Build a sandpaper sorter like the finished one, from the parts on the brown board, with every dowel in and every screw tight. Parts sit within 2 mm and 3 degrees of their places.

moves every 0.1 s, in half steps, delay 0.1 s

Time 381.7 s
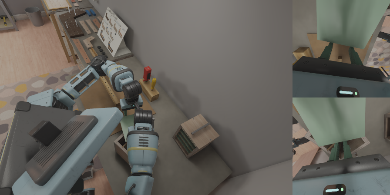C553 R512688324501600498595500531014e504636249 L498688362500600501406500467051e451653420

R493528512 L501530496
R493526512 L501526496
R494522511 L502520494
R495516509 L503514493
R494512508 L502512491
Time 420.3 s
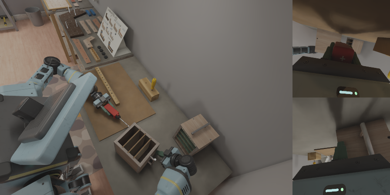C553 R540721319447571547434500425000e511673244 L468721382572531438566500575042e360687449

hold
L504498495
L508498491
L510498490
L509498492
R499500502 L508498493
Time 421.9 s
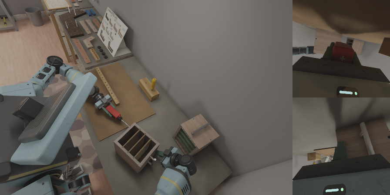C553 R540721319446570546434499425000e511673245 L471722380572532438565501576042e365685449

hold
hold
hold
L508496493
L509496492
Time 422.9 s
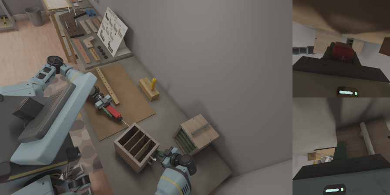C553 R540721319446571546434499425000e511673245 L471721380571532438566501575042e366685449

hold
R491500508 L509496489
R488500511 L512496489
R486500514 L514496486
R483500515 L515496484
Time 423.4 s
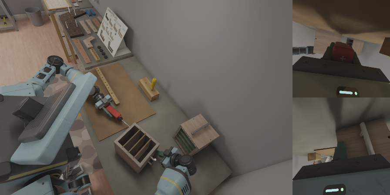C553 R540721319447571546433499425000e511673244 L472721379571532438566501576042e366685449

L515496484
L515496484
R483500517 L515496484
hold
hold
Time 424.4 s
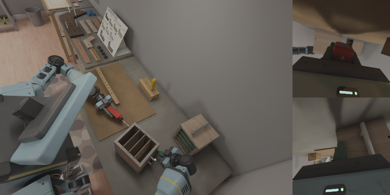C553 R540721319447571546433499426000e511672244 L472721379571532438565502576042e367684449

hold
hold
L513496487
L513496487
hold
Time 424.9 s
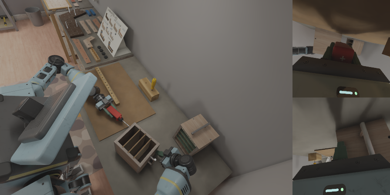C553 R540721319448572546433499426000e511672244 L473721378571532438565502576042e368684449

L511496486
hold
hold
hold
L512496489
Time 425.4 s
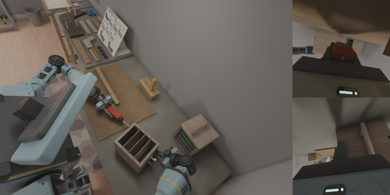C553 R540721319448572546433499426000e511672244 L473721378571532438565502576042e368684449

hold
L511496486
hold
hold
hold
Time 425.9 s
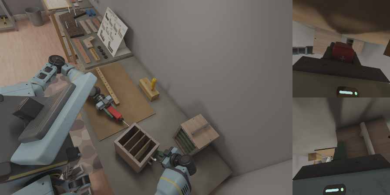C553 R540721319448572546433499426000e511672244 L473721378571532438565502576042e369683449

L512496489
hold
hold
L510496488
hold
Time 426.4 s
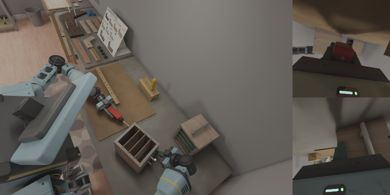C553 R540721319448572546433499426000e511672244 L473721378571532438565502576042e369684449

hold
hold
hold
hold
hold
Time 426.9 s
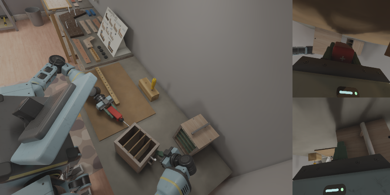C553 R540721319448572546433499426000e511672244 L473721378571532438565502576042e369683449

L514496486
L517494483
L518494481
hold
hold
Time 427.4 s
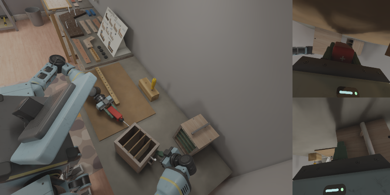C553 R540721319448572546433499426000e511672244 L474721377571532438565502576042e370682449

hold
hold
L515496481
hold
hold
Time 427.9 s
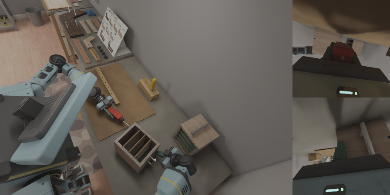C553 R540721319448572546433499426000e511672244 L474721377572532438565502576042e370682449

hold
L514494483
hold
L515494484
hold
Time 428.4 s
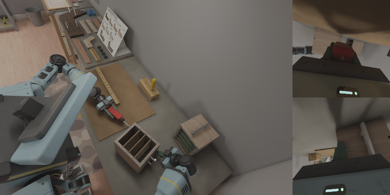C553 R540721319448572546433499426000e511672244 L474721377572532438565502576042e371682449

hold
hold
L513496484
hold
hold
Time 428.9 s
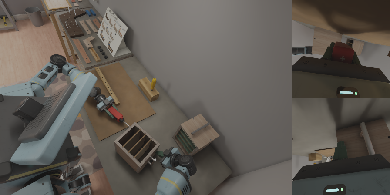C553 R540721319448572546433499426000e511672244 L475721377571532438565502576042e371682449

L513494484
L514494483
L517494483
L518496481
hold
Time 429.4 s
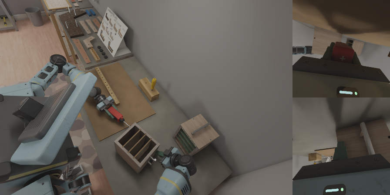C553 R540721319448572546433499426000e511672244 L475721377571532438565503576042e371682449

hold
hold
hold
L518494481
hold
hold
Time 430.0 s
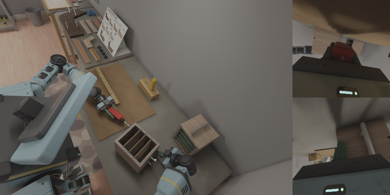C553 R541721319448572546433499426000e511672244 L475721377572532438565503576042e372682449

L516496480
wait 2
R483500517 L511494483
R487500513 L507494488
R491500508 L502496491
R497500503 L495496496
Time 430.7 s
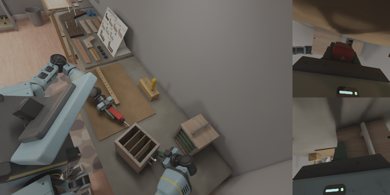C553 R541721319447571546433499426000e511672244 L475721377572532438564503576042e372681449

R508500493 L486496504
R518498484 L479490514503504497500
R519480477 L478472521517514501500
R513462474 L483452527534526502500
R511452470 L488440531543530504500e502430501
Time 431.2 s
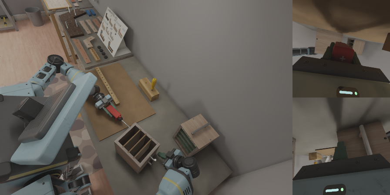C553 R544718315446570547434499425000e511672244 L471717380567538436571494571042e366678449

R511452470 L488440534546530504500
R509452473 L488438534546530504500
R506454477 L488438534545532505500
R502450481e496472492 L489438535545532505500
R494450488 L489438535546532504500
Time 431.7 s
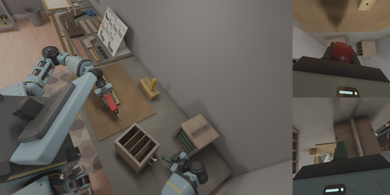C553 R546705308446570547434499425000e510666241 L467702389546567442588473539042e370662448

R488448493 L489438535546530504500
R484450497 L489438540546530504500
R477454507 L489438545546532504500
R469460516 L488444550545532505500
R465462521 L487452557545530505500e520468485
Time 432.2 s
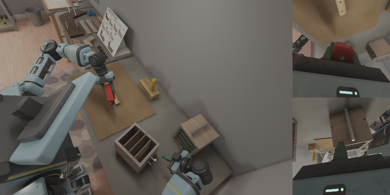C553 R542693307446570547434499425000e508662238 L465687399531587462595468503042e375652445

R464464522e493480492 L486460566546530504500e514476489
R464466525 L484472574546530504500e509492495
R463466527 L483480579546532504500e504496498
R463470527 L483492581545532505500
R463468527 L485496583545530505500
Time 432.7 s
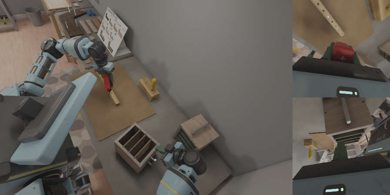C553 R533684314446570547434499425000e507657236 L461678417521598495591479463042e379647443

R464472525 L486508574542528503500
R468472523 L488516560536524503500
R479482514 L493512538523516503500
R491492505 L498506519512508502500
R497498500500500500500 L501500506506502499500
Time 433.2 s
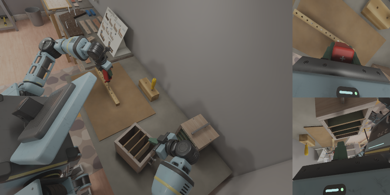C553 R524676320446570547434499425000e506654236 L457681434520595523579499439042e375648444

L500498500
R500500500
hold
hold
L500502500
L500506503
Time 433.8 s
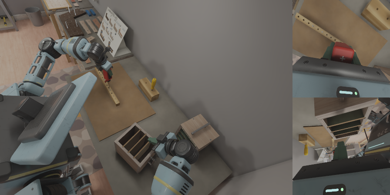C553 R524676321446570547434499425000e506654236 L458681435520595525579499439042e375648444

L502510504503502500500
L502508504
L499508502
L500508500
L500508500
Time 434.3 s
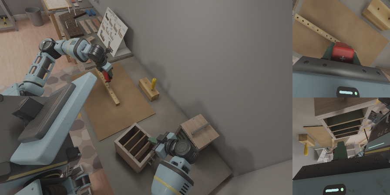C553 R524676321446570547434499425000e506654236 L458684435520594526578500438042e375649444

L500506500e497500500
L500506500e496496499
L502508501500500500500
L500508503
L497508503
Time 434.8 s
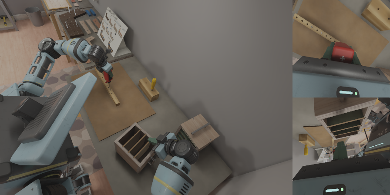C553 R524676320446570547434499425000e506654236 L458684435521594526578500438042e374649444

L496508502
L496504499
L498504496
hold
L503504497
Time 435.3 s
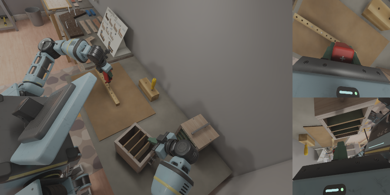C553 R524676320446570547434499425000e506654236 L457685435521594526578500438042e374649445

L504504498
hold
L503504503
L500506503
L499506502
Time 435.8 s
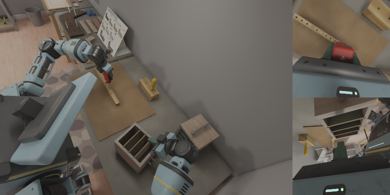C553 R524676320446570547434499425000e506654236 L458685435521594526578500438042e374649444

L497498500
L499488502
L499474502
L498462499
L501460498
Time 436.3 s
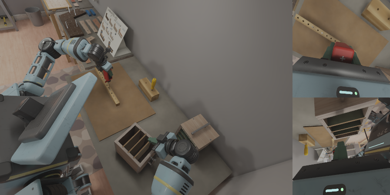C553 R524676321446570547434499425000e506654236 L458682435521594526578500438042e374648444

L501464498
L500478500
hold
hold
hold
hold
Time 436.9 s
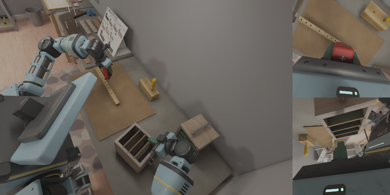C553 R524676321446570547434499425000e506654236 L458676436521594526578500438042e375646443

L505492478504522498500
L508486458508546496500e493494499
L510484449511554496500e493494499
L510484449514554496500e499504502
L512488450514554496500e507514503
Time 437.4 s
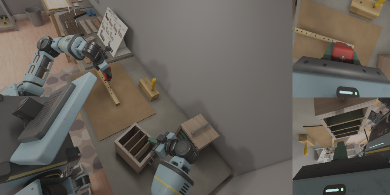C553 R524676320446570547434499425000e506654236 L459673427531592524555503416042e374645443

L516488451514554496500
L522486454517552495500
L526488455517552495500
L531490458518552494500
L536492462518552494500
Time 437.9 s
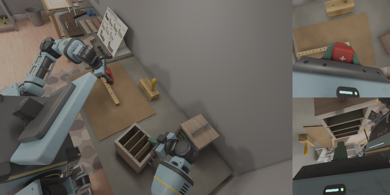C553 R524676320446570547434499425000e506654236 L466670413547586517503518402042e378647443

L540492466519550492500e519498495
L544494468522550492500
L545496470522550492500
L547496474522550492500
L546496475523550490500
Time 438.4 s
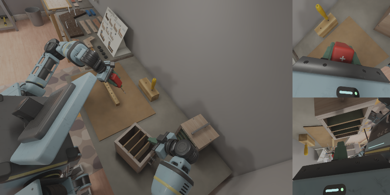C553 R524676321446570547434499425000e506654236 L478669404559580508461537416042e385649442

L546496475524548489500
L545494472526548487500e521502494
L542496470526548487500
L536494465527546486500
L531496458527546486500
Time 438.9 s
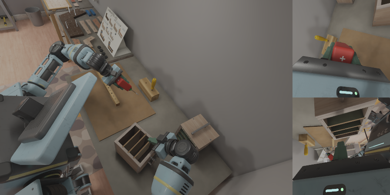C553 R524676321446570547434499425000e506654236 L490669396569572497436560452042e391651441

L521496452527546486500
L507496449528546484500
L489496450529546483500
L478496454529544483500e485500506
L471496459528542481500
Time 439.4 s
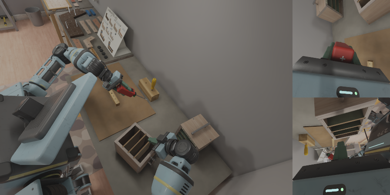C553 R524676320446570547434499425000e506654236 L491668384575565485434575495042e393653440

L466496460528542481500
L463496463529542480500
L463496463530542478500
L463498463530542478500
L463500463529540477500
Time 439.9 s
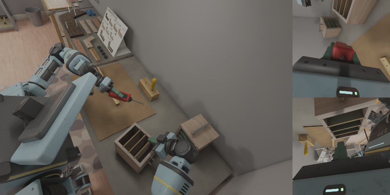C553 R524676321446570547434499425000e506654236 L482668374578556471457581539042e387655443

L465502461529540477500
L469506459530540475500e486506504
L473510457530540473500e489508504
L477514456528538471500e495510503
L482520455528536471500
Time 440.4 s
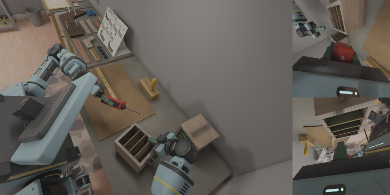C553 R524676320446570547434499425000e506654236 L473670361576547455501569572042e382658445

L488524457528536471500
L493528458530536470500
L497530459528536469500
L499530460526536467500
L500530462528534466500
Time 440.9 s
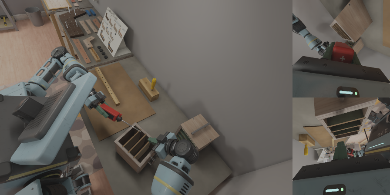C553 R524676321446570547434499425000e506654236 L471677351571540442540545580042e386663445

L501532460528534466500
L501532460526534465500
L502530463525534463500e523498490
L501530464522530466500e522492492
L501518480515518479500e515496494
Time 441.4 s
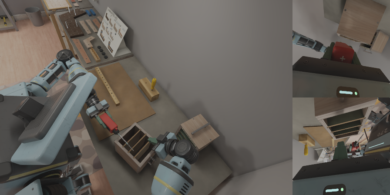C553 R524676321446570547434499425000e506654236 L471686340563533430573507568042e392666443

L501504493e504498498
hold
hold
hold
B497504504
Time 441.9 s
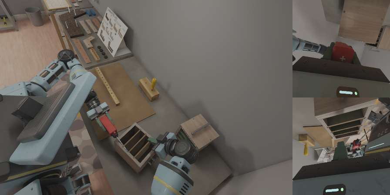C553 R524676320446570547434499425000e506654236 L471688338561532428576499565042e394665442

B492511510
B487519517
B482526523
L497498503498500499500 B479530527
B478531528
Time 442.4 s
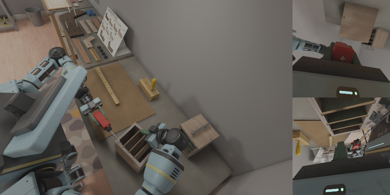C553 R513676333444570544438499421000e501654246 L459688348565532431573500569042e380665446

B479530527
L498498499 B482527524
B485522519
B490514513
B495506506
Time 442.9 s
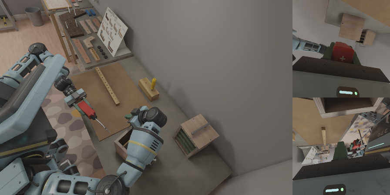C553 R492676352440570538445499416000e488654265 L438687362571532437566499575042e348665453

hold
hold
hold
hold
R506504458500502500500 L498544499
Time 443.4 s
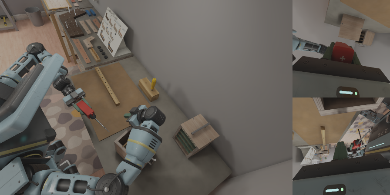C553 R492676352440570538446499416000e487654266 L437687362571532438566500575042e345665453

R513510418500504500500 L500590497
R516512400500504500500 L500608497
R515510402500502500500 L498604499
R515510402500504500500 L498606499
R514512403e474514430 L501598496
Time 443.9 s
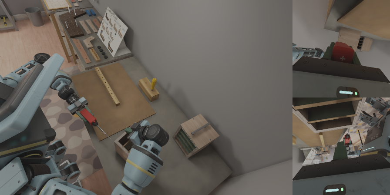C553 R495679330441570540443499418000e484659250 L437711362572532438566500575042e345685453

R515512402500502500500 L511560486
R517514403500504500500 L521518481
R518518404 L517498488
R520522405498504499500
R523528411 L500498500
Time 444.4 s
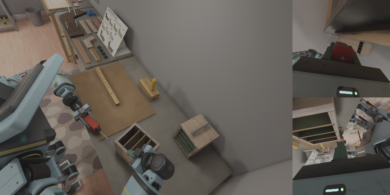C553 R500684301443570543440500420000e475666229 L440722359572532438566500575042e348697450

R529534413500504500500
R534546422
R538560433499504502500
R542572454
R546578475498504499500
